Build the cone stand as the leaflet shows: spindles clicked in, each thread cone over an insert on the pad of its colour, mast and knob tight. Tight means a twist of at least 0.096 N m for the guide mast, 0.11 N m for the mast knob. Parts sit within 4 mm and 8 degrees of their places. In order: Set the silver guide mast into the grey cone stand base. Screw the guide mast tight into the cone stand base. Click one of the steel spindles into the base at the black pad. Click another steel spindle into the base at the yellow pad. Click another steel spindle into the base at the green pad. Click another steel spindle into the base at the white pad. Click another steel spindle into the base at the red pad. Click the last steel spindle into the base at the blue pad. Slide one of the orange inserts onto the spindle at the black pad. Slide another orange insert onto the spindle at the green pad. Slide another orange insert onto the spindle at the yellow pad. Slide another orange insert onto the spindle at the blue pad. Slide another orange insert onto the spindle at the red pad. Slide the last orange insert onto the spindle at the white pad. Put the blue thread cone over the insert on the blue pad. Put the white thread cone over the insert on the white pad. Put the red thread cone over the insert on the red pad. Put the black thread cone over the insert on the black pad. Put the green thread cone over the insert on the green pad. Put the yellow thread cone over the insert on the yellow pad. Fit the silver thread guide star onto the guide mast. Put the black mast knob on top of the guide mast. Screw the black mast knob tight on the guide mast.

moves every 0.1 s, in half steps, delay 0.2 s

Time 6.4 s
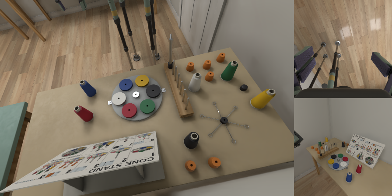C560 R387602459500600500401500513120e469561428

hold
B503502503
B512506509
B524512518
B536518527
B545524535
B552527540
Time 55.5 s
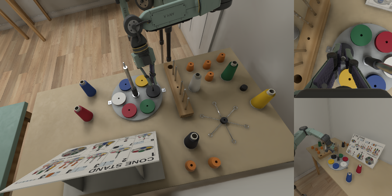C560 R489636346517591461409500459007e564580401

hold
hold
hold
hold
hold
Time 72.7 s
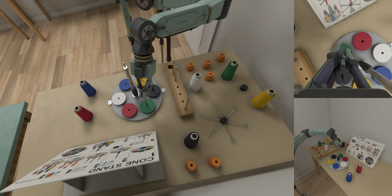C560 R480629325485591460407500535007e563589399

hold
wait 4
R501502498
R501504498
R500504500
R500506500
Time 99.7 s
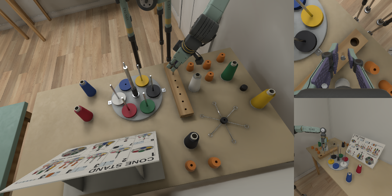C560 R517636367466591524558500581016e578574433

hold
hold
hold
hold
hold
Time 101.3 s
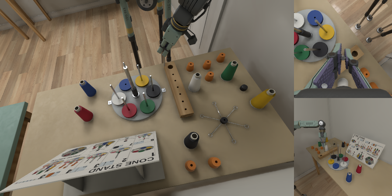C560 R500611370463591520546500589007e574564431

R379502498499474502500e475498435
R382518483501474503500e469510418
R385530469501472503500e458504412
R394546456499474502500e450498415
R412558449497478501500
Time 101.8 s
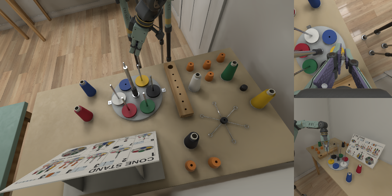C560 R469611370459591511525499597007e566564413

R440564459497484501500
R467564473499490502500
R487552486
R496536495
R501518498
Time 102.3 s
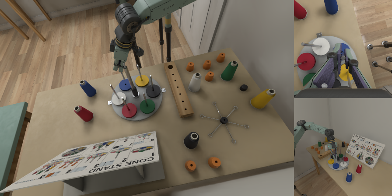C560 R452626361458590505510499599007e557564400

hold
hold
R500500500
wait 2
R501502498
R501504498
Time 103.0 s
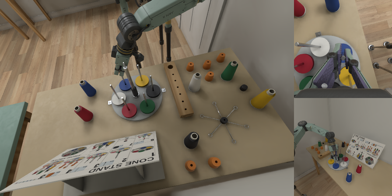C560 R451629361458590504510500600007e557565399

R500504500
R500506500
R500508500
R500510500
R500510500
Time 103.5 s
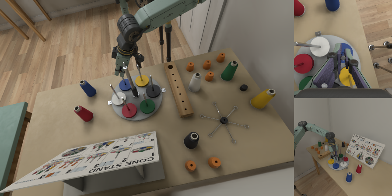C560 R452631360458590504510500599007e557565399

R500508500
hold
hold
hold
R500506500
R500514500
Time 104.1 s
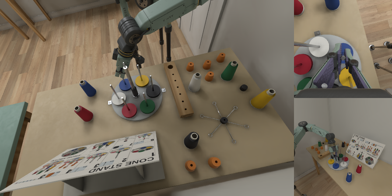C560 R452633360457590505510500599007e557566399

R500520500
R500520500
R500520500
hold
hold
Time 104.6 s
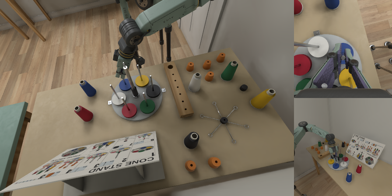C560 R452635360457590504510500599008e557567398

hold
R500502500
R500496500
R500494500
hold
hold
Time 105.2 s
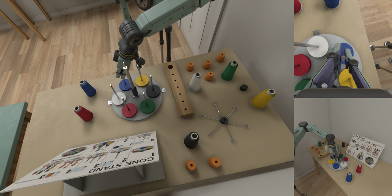C560 R451635360458590505510500599007e557567398

R500494500500500500515
hold
hold
hold
hold
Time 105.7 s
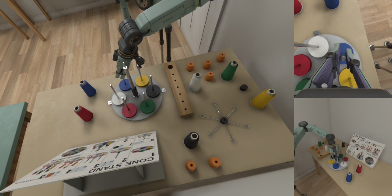C560 R451634360458590505510500599019e557566398

hold
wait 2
R500488500e502502501
R500474500e503496504
R501460498e501488507
R503450499498500499500e499480511
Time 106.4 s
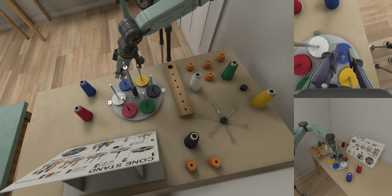C560 R451632361458590505510500599022e557566399

R519434503500500496500e506472523
R541422508499500493503e515474535
R579438517499502488500e534508543
R611462525498506483509e552520561
R630492528499510481500e553518575
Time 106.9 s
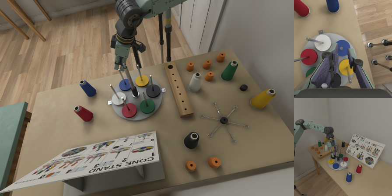C560 R460615362463593504510500599025e561562406

R635510528499514481510e549514582
R636526529499514481500e548520589
R632536529499514481513e541524585
R631546530499512481500e538528588
R625548529498512483513e530530586
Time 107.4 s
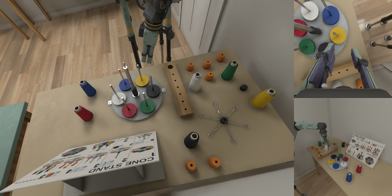C560 R495618369478597504521501598042e574568428

R629552529496512482500e525532590
R626548528496512482500
R624546527496512482500
R619546527495510484500
R594536522496508486500
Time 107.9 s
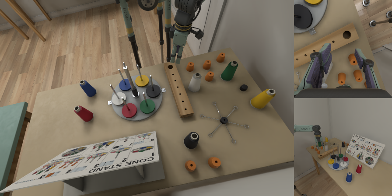C560 R528631377493600502531500595055e580576452

R567526515498506490500
R535514507
hold
R502502501
hold
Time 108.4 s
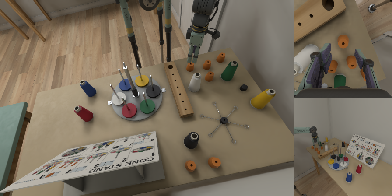C560 R543636380499600500535500594055e581579462

R500504500
R497522501
R495544502
R493556501e506534497
R496556500
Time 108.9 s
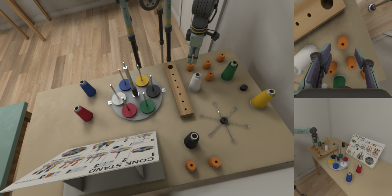C560 R543641381500600500535500594055e581581462

R497550501
R499540502
R500522500
R500508500
hold
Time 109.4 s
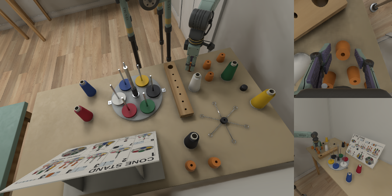C560 R542652381499600500535500594055e582587462

R500500500500500500476
hold
hold
hold
hold
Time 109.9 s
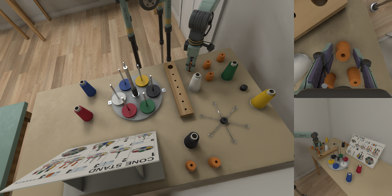C560 R542653381500600500535500594039e582587462

hold
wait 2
R500484500
R498466499
R489440494
R478418486
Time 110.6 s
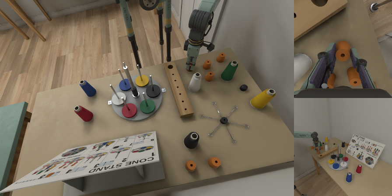C560 R542650381499600500535500594034e582585462

R458402473
R439400461500500500500
R425406454
R418410450
R413416445
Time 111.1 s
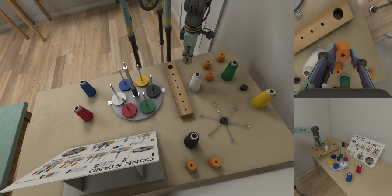C560 R532628374500600500535500594034e579571448

R413422443e461450403
R408428438
R403438435e448474392
R401464435e445496385
R403494435e445502394
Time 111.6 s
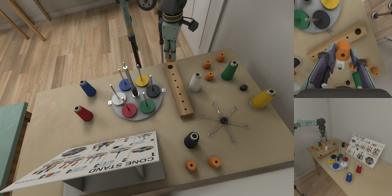C560 R509607359500600501535499594034e568558422

R427528450e458506426
R451548468
R478550486
R496536495
R502520501
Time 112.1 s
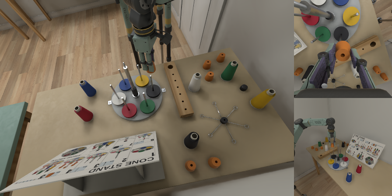C560 R489610347500600501535499594034e558560403

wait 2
R500500500
hold
R500502500
hold
R500504500
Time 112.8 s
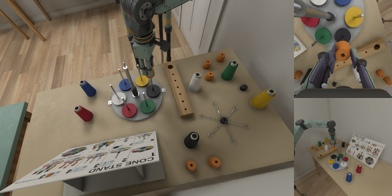C560 R489614347500600500535500594034e559561404

R498506499
R498510499
R500512500
R502512501
R500512500
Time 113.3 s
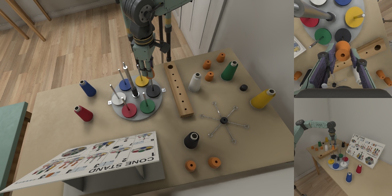C560 R489616346500600500535500594034e559562403

R500508500
hold
hold
hold
R500522500
R500546500
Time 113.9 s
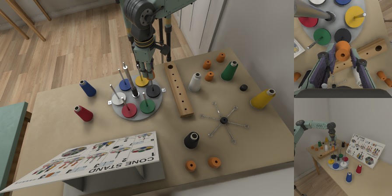C560 R489617347500600500535500594034e559563403

R500560500
R500562500
R500564500
R500562500e506532492
R500560500e505532491
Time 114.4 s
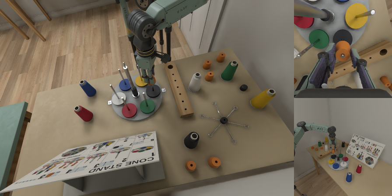C560 R489630347500600500535500594034e561569402

R500552500e504526493
R500542500e503522495
R500532500
R500522500
R500514500
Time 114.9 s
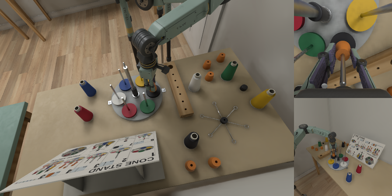C560 R489644346500600500535500594034e562576400

R500508500
hold
hold
R500502500500500500514
hold
hold
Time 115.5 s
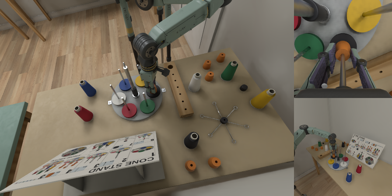C560 R489647346500600500535500594034e562576400

hold
hold
R500500500
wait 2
R500476500
R503452499
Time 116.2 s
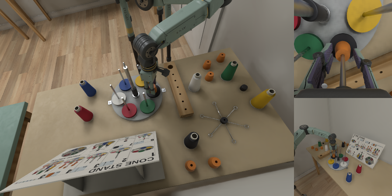C560 R489647346500600500535500594048e562577400

R520438492
R542438484499498497500
R570438478
R591442478499500497503
R607448486499508497500
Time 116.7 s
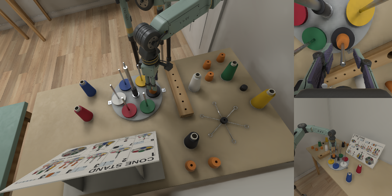C560 R495634344501600500534500594048e564570405

R614456501501514498503e535500562
R615470522501522498500
R614484537500528500500
R612494550502532501500
R609504555502534501503
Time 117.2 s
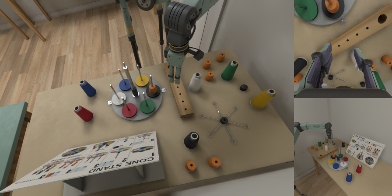C560 R523623345501600499546500589052e573570423

R608516552502534501500
R608528548502532501500
R600542537501526498500
R588554526501522498500e513544548
R568554517501518498500
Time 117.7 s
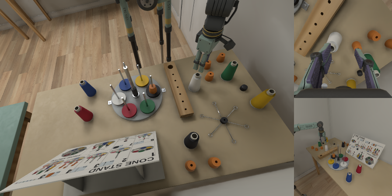C560 R552626358499600500569501572055e581578445

R545542510500512500500
R522520505500506500500
hold
R500500500
hold
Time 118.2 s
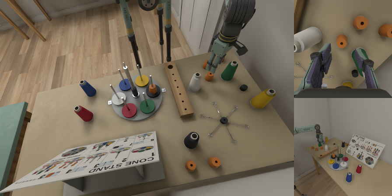C560 R565636361499600500577501563055e582585450

R498504499
R495522497
R490544497
R492556498
R494558499
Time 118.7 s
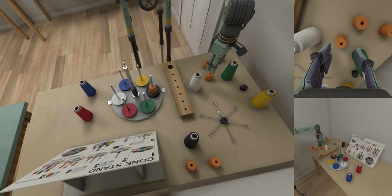C560 R564639361500600500577500564055e582587449

R497550501
R500540500
R500522500
hold
hold
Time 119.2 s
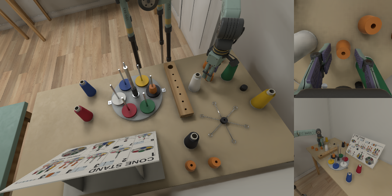C560 R563652361500600500577500564055e583592449

R500500500500500500476
hold
hold
hold
hold
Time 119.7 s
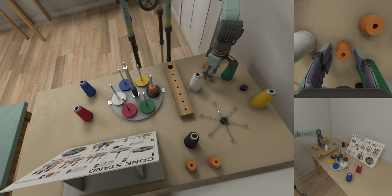C560 R563653361500600500577500564045e583592449

hold
hold
hold
R500484500
R500466500
R494436499
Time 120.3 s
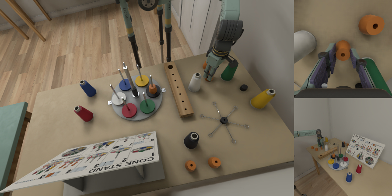C560 R563652361500600500577500564033e583592449

R484412496
R463396489
R441392483e488446462
R420400476e485450447
R407412471
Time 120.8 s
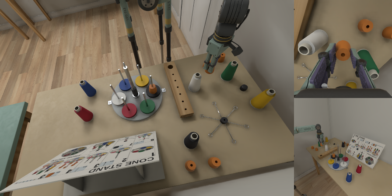C560 R556629359500600500577500564033e581580445

R399422465
R394430460
R389436453
R391446450
R391456445
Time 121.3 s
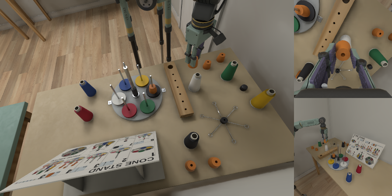C560 R529608349500600500577500564033e573566426

R387464440
R385478440
R382492440
R384510441e426500414
R391528445e429512420
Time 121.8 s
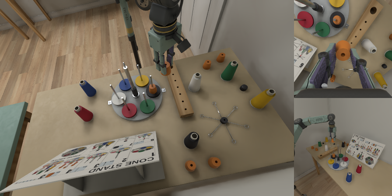C560 R499600334500600501577500564033e556558402

R419548460
R449560476
R481552488
R496538495
R500520500
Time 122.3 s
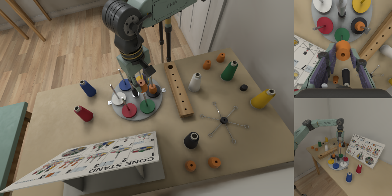C560 R481611325500600501577499564033e544562388

hold
hold
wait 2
R503502499
R504502497
R504504497
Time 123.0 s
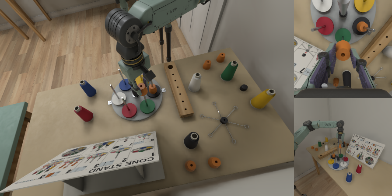C560 R481614325500600500577500564033e545563388

R501506498
R500510500
R499510502
R500512500
R500512500
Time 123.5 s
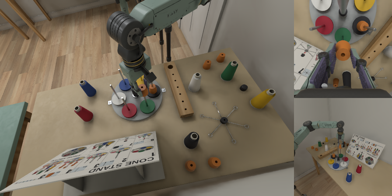C560 R481616325500600500577500564033e545564388

R500508500
hold
R500500500
hold
R500504500
R500522500
R500544500
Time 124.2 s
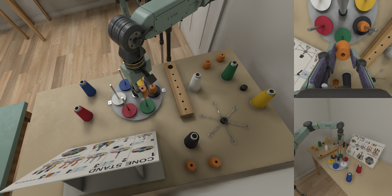C560 R481617325500600500577500564033e546565388

R500560500
R500564500
R500564500
R500562500
R500558500
